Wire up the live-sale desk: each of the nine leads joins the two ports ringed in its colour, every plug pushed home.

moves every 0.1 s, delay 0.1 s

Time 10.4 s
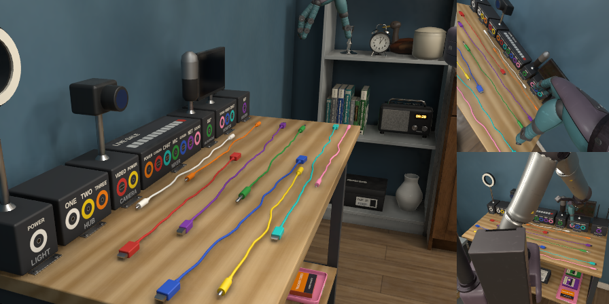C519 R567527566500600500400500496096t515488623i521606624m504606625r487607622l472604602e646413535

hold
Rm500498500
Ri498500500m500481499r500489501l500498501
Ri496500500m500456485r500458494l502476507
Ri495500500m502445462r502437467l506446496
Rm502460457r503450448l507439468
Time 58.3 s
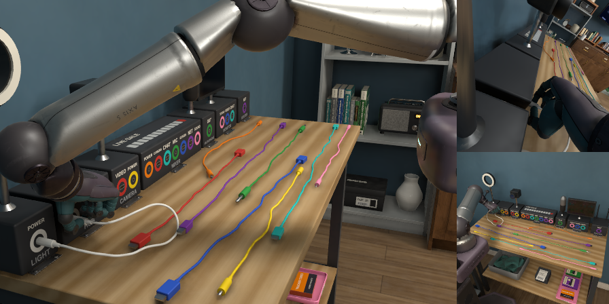C519 R444593427487597522543486589000t515538605i519557607m507545563r490542556l478542551e514508420

R504499501
hold
R502499501
hold
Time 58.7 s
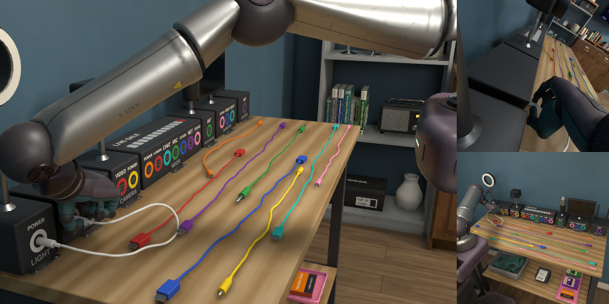C519 R445593427486597522543486589000t516537605i519556607m507545563r490542556l478542551e515507421

hold
Rt502510495i502490495
R503498500t500501500i500499500
R507492497499494500500t500498500i500502500
R513485494498487500500t500496500i499504500e506462510
R524477488498478500500t500493500i499508499m500499503r500499502l500499501
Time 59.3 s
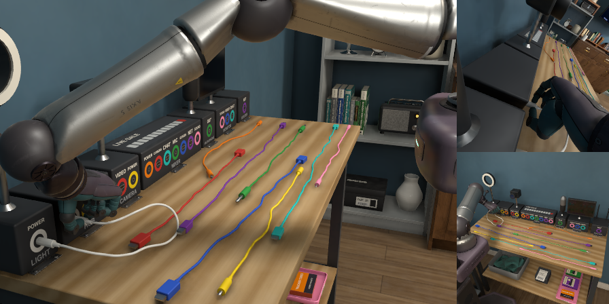C519 R446592427486597521540486591002t516535606i519558608m507545563r490542556l478542551e515505421

R535473484498471500500t501494501i499508500m500499506r501497503l501497503
R546476479497464500500i499504500m500498507r500499506l501498505
R556482476496460499500m500500506r500500504
R563489474496457498500m500500505r500499503l500500502
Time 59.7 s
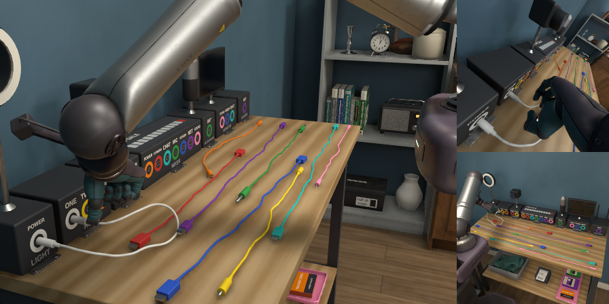C519 R456584421479597512507489599011t517528606i517566608m507543570r490540561l479539555e520484427

R566494473496455498500r500500502l500500502
R567498472497455497500r500500502
R567501472497455497500r500500502
R566505472497455496500r500500502l500500502
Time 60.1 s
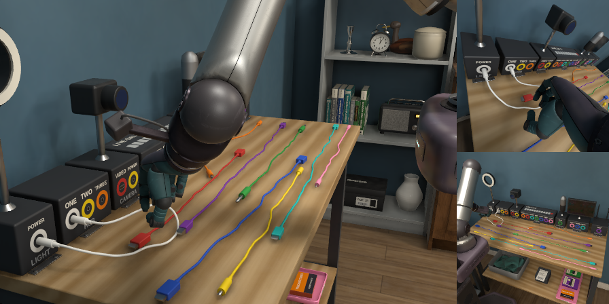C519 R477582411478598497457493590011t517528606i517565608m507543574r490540564l478539557e531465431

R564509473497455496500r500500502e515484511
R558515475498458496500e505496512
R549520479498463496500l501500501e496507513
R536522484498470497500e491514512
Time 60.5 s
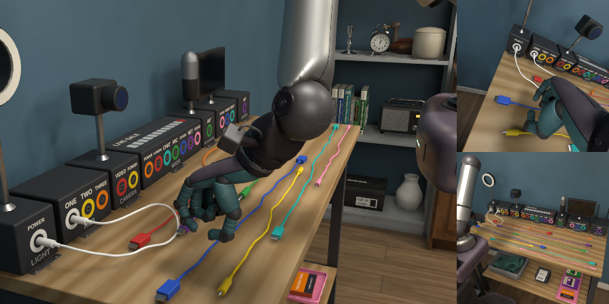C519 R498586402487598486419497558011t517528606i517565608m507543574r490540566l478539559e536458434

R522521490499478498500e489518513
R512515495499486499500e491514510
hold
hold
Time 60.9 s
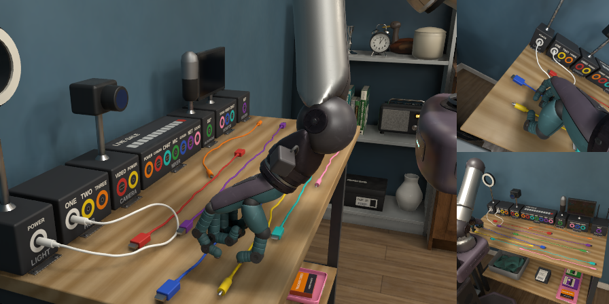C519 R505592398493598483407500536011t517528606i517565608m507543574r490540566l479539559e533463438

hold
R501500501
hold
R500502500
R498506497500499500500
R497511494
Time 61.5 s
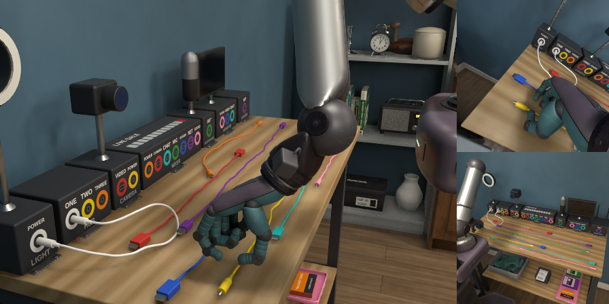C519 R505593398494598482406500535011t517528606i517565608m507543574r490540566l479539559e532464438

R497515492
R498517493
R499516495
R500514497
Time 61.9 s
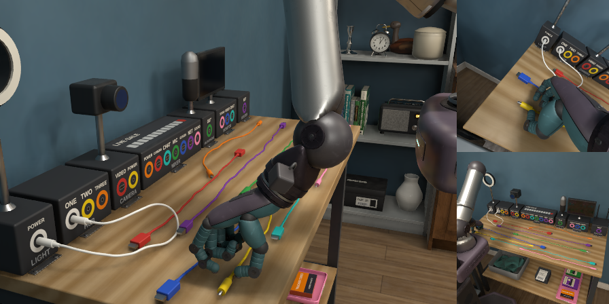C519 R504597396494598482406500534011t517528606i517565608m507543574r490540566l479539559e529469437

R500511499
R501508500
hold
hold
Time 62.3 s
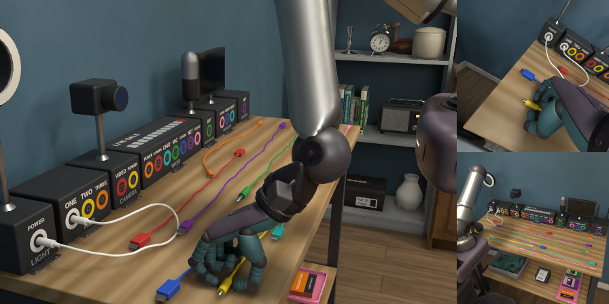C519 R504602395494598482406500534011t517528606i517565607m507543574r490540566l479539559e526473436

hold
Rt500504501i500496501
hold
Ri500495500
Rt500503500i501495500
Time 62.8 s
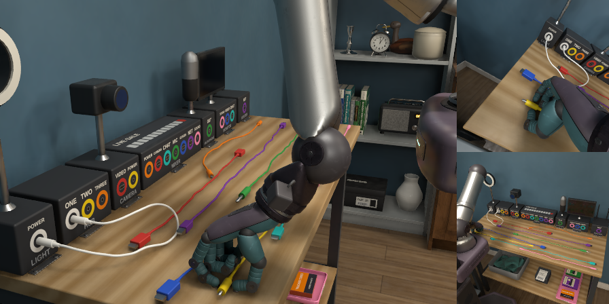C519 R504602395494598482406500534009t517529606i518564608m507543574r490540566l479539559e526473436

Ri501495500
Ri501495500
Rt500497500i500495500
Rt500501499i500499499
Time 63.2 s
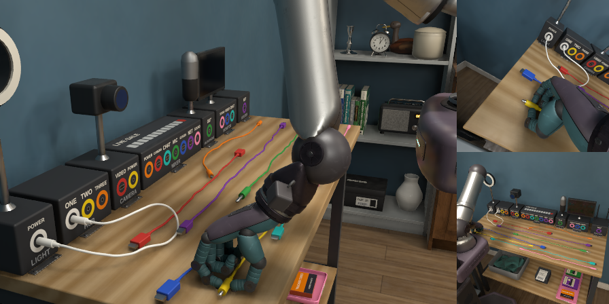C519 R504602395494598482406500534003t518533606i519557608m507544574r490540566l479539559e526473436

Rt501510496i501493496m500500498r500501498l500500498
Rt502518492i503487492m500500497r500500497
Rt502519490i503484489m500500497r500500497l501500497
Ri504483489m500500497r500500497
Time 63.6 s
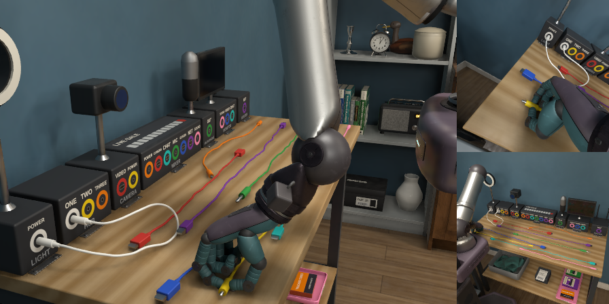C519 R503602395494598482406500534000t518535605i519555606m507544572r490540564l479539558e526474436

R502499500t503518490m500500497r500500497l501501497
Rt502518490m500500497r500500497
Rm500500497r500500497l500500498
R501499501t502515492i503485491m500500497r500500497l500500498
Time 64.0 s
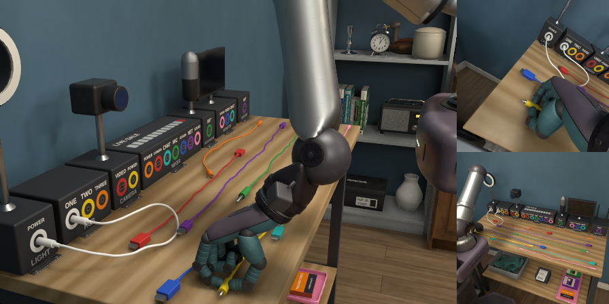C519 R504602395494598482406500534000t518536605i519556607m507544568r490540561l479540555e526473436

R501498501t501511495i502488494m500500497l500500498
R501497501t501507497i502492496m500500497r500501497l500501498
R501494500
R501491500m500501498l500501499
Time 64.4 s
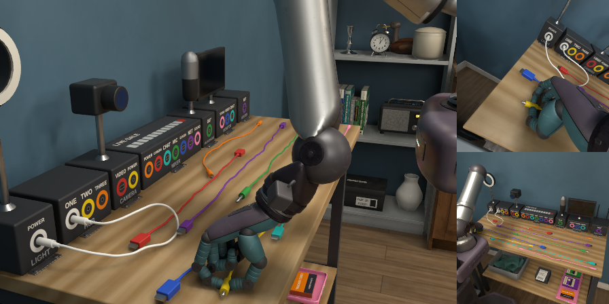C519 R504601395494598482406500534000t517535606i521556608m507544564r491540558l479540552e526473436

R501485500r499502499l500501499
R501479501
R501472501
R501465500499504499500
